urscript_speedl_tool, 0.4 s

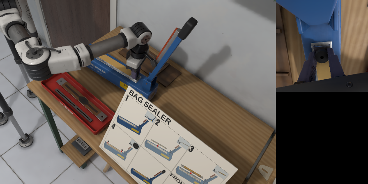R 66 813 692, 1 100 0, -45 0 -89, 24. Base. Camera 1725, 7 81 59, 100 -9 0

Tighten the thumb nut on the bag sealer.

speedl(in_tool([0.000, 0.001, -0.001, 0.01, 0.00, 2.25]), a=5)
rq_move(255)
set_base([0.000, 0.000, 0.000])
